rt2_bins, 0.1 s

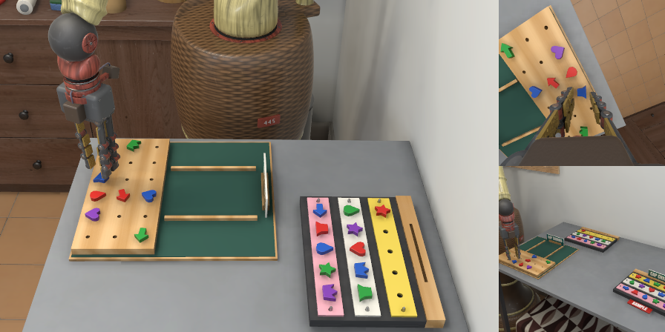R 376 -443 70, 0 2 -100, -71 -70 -1, 34. Base. Camera 1393 -511 871, -72 28 -64, 35 94 1

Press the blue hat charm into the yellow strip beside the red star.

0 128 128 128 128 128 128 189 128 128 128
